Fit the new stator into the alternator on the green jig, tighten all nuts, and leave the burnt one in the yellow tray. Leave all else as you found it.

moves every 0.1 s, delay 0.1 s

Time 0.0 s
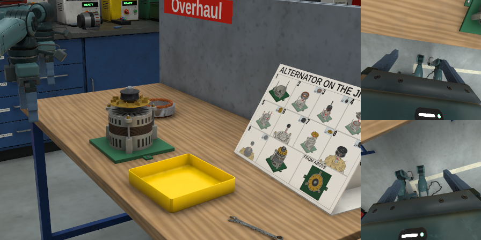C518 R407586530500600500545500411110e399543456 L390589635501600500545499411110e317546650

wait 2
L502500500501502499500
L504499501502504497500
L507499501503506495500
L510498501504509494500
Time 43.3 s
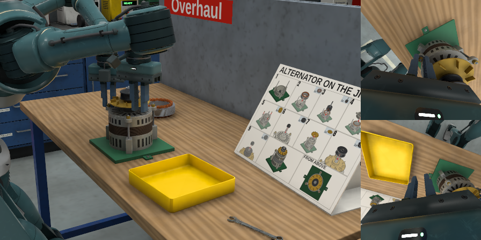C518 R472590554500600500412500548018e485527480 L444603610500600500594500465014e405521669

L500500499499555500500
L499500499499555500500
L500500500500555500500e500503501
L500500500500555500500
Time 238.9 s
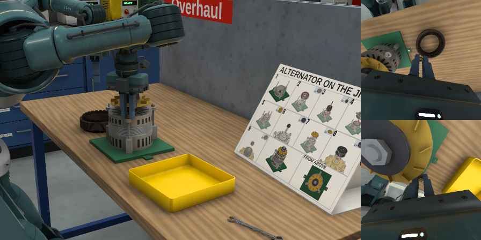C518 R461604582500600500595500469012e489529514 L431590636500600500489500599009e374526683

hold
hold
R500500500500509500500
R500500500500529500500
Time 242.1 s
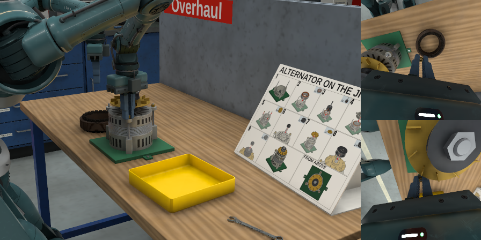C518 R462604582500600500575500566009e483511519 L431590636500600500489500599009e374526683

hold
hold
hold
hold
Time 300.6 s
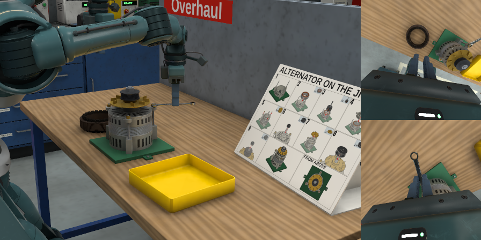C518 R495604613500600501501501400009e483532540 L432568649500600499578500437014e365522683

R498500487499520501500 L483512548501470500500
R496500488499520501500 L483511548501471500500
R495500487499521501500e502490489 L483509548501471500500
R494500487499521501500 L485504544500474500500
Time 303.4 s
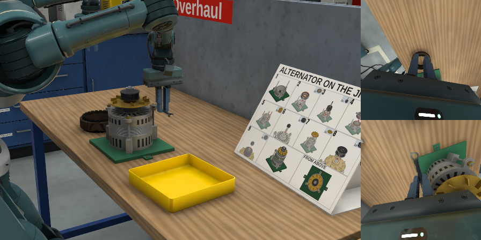C518 R486604597500600500411500454009e485521526 L420572682500600500600500502014e347533684

R506498494
R507498492
R507497491500498500500
R511496488500493500500
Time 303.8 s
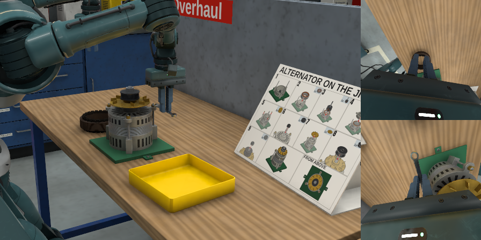C518 R489603594500600500412500452009e486521522 L420572682500600500600500502014e347533684

R515495485500488500500
R515495481500484500500
R512496478500481500500
R506497477500480500500
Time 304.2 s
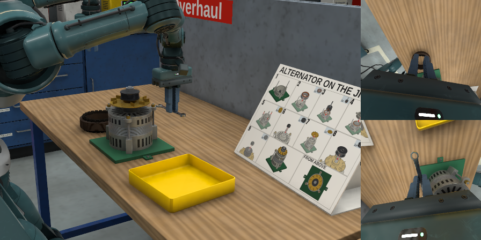C518 R494601587500600500423500437009e487521514 L420572682500600500600500502014e347533684

R500498478500481500500e500495479
R493500482500481500500e500497483
R488501485499481500500e500499486
R483503490499481500500e500500491
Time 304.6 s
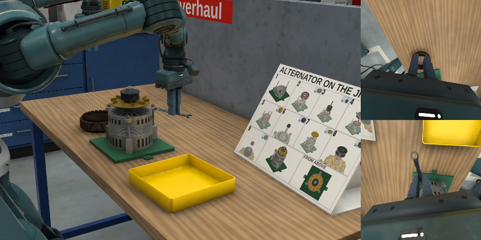C518 R493600579500600500444500417009e488521506 L420572682500600500600500502014e347533684

R480504495500481500500e500500496
R480505500500483500500e500500502
R482505503500485500500
R489503503500491501500 L500500500
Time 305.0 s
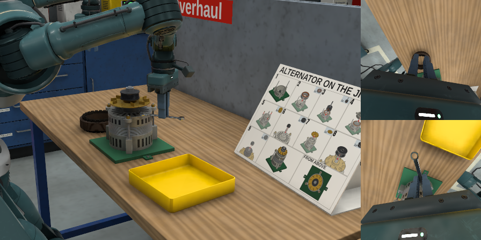C518 R486602577500600500468500405009e488521506 L420572682500600500600500502014e347533684

R496501501
hold
hold
hold
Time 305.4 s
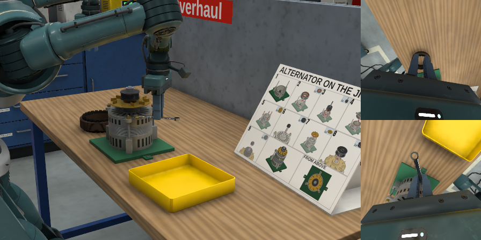C518 R484603577500600500473500404009e488521507 L420572682500600500600500502014e347533684

R500500504500495500500
R500500507500490500500
R499500509500487500500
R498500509500488500500
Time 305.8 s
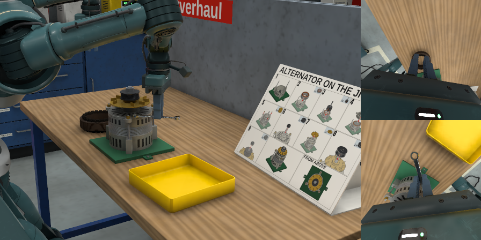C518 R483603580500600500484500401009e488522509 L420572682500600500600500502014e347533684

R495501505500492499500
R493501501
R493501499
R494501499
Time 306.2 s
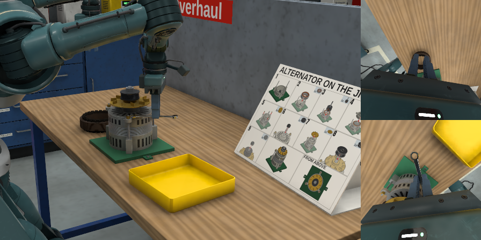C518 R481603581501600500491500400009e488522510 L420572682500600500600500502014e347533684

R494501499
R495500499
hold
hold
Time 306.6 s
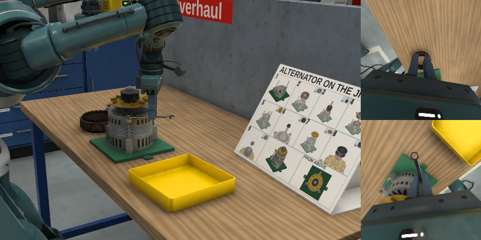C518 R479603581500600500491500400009e488522510 L420572682500600500600500502014e347533684

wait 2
R499500499500501501500
R498500495500508501500
R498500491500515500500
R498500489500519499500
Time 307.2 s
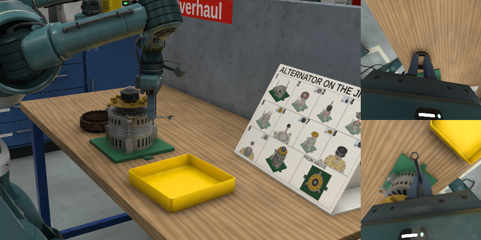C518 R479604579500600500484500401009e488521508 L420572682500600500600500502014e347533684

R497500488500520500500e498493492
R496500488499521500500
R495500488499521500500
R494500489499520500500
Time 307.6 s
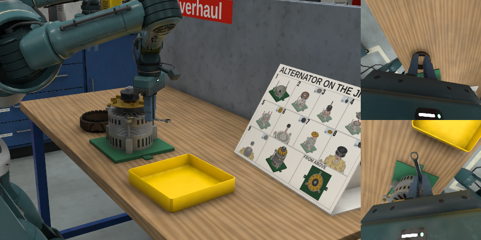C518 R477603575500600500457500410009e487519505 L420572682500600500600500502014e347533684

R494500490500520501500
R493500490500521501500
R492500490499521500500
R491500491499521500500
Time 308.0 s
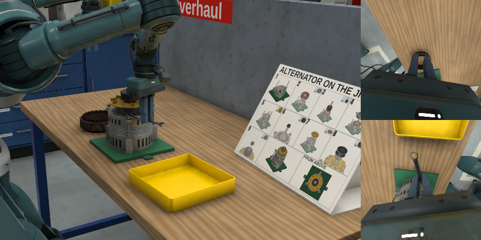C518 R475603571500600500434500425009e487518502 L420572682500600500600500502014e347533684

R490500491500521501500
R490500492500521501500
R489500493499521501500e497493499
R488500494499521501500
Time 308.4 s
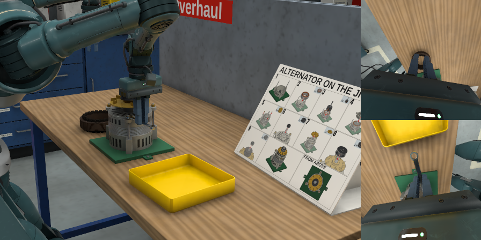C518 R472603567501600500416501446009e486516500 L420572682500600500600500502014e347533684

R487500494499522501500
R487500495500522501500
R487500496500522501500
R486500497500522501500
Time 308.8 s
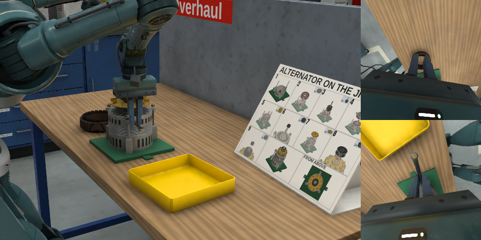C518 R467603565501600500404501472009e485514500 L420572682500600500600500502014e347533684

R486500498499522501500
R486500499499522501500
R486500500500522501500
R485500501500522501500e497492510
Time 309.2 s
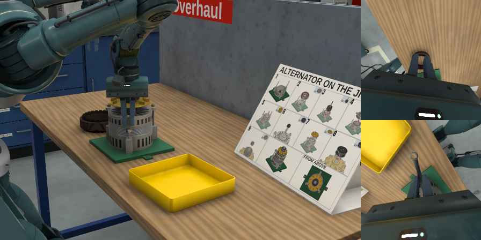C518 R463603564501600500400501500009e484512502 L420572682500600500600500502014e347533684

R485500502500523501500
R485500503500523501500
R486500504500522501500
R486500505500522501500
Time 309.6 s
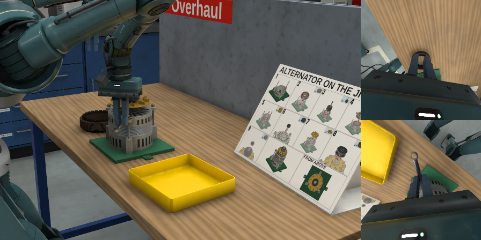C518 R458603565501600500404501528009e483510506 L420572682500600500600500502014e347533684

R486500506500523501500
R486500508500524501500
R487500508500522501500
R491500506500515502500
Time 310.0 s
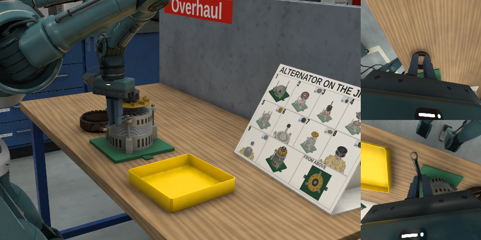C518 R453603567501600500415501553009e482508511 L420572682500600500600500502014e347533684

R495500504500508502500
hold
hold
R500500501500498501500
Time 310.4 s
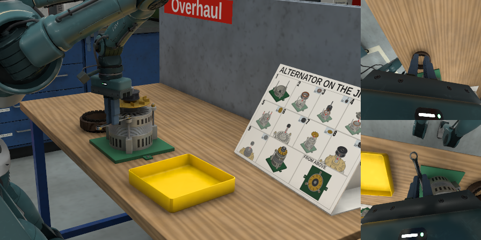C518 R452603567501600500419501559009e482508511 L420572682500600500600500502014e347533684

R502500499500493501500
R502500497500493501500
R501500496
R498499494
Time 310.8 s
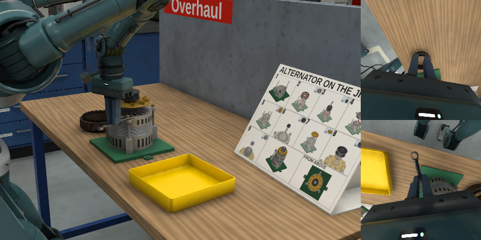C518 R453604566500600500415500552009e483509509 L420572682500600500600500502014e347533684

R497498492
R497497491
R497496491e497494492
R497490495500501500500
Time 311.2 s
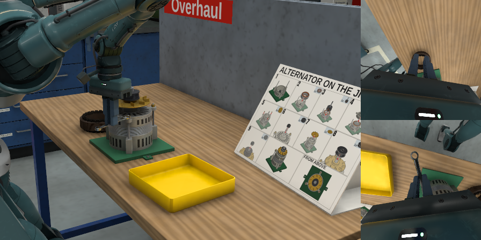C518 R452602562500600500415500552009e482508506 L420572682500600500600500502014e347533684

R495483500500502500500
R487475506500504500500
R478471512500506500500
R470475520500507500500
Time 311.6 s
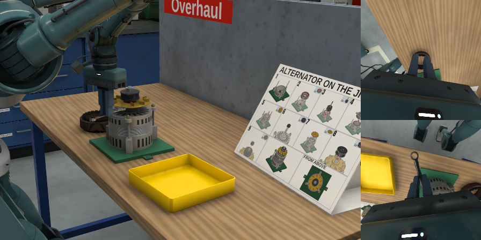C518 R446593564500600500418500557009e479502506 L420572682500600500600500502014e347533684

R466482527500507500500
R467492534500507500500
R472500540500507500500e482493551
R479510542500507501500
